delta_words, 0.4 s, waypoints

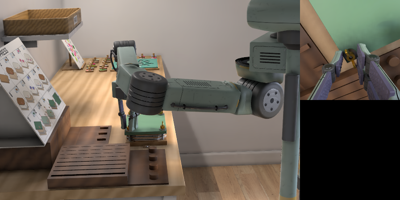R -90 517 1585, 0 100 0, 89 0 -46, 24. Base. Camera 587, -1 27 96, 100 3 0

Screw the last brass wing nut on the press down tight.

R up 11 tipaway 0 open 4 B500500500
